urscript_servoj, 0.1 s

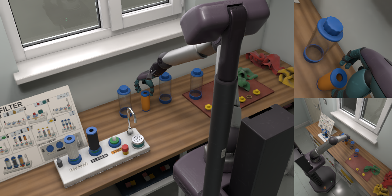R joints 34 49 41 88 -16 21 -29, 650 4 913, 0 0 -100, 87 48 0, 58, tips 15 10 124, 24 83 125, 6 83 125, -10 40 66, -22 39 59. Torso joints 666. Base. Camera -507 595 1868, 70 -37 -61, -49 -87 -4
servoj([0.6010, 0.8474, 0.7109, 1.5420, -0.2752, 0.3747, -0.4977])
rq_move(102)
set_thumb([0.015, 0.010, 0.124])
set_index([0.024, 0.083, 0.125])
set_middle([0.006, 0.083, 0.125])
set_ring([-0.010, 0.040, 0.066])
set_little([-0.022, 0.039, 0.059])
set_torso([0.666])
set_base([0.000, 0.000, 0.0000])

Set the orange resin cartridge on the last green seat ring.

servoj([0.5933, 0.8663, 0.6983, 1.5481, -0.2821, 0.3483, -0.4998])
rq_move(101)
set_index([0.024, 0.082, 0.125])
set_little([-0.021, 0.039, 0.058])
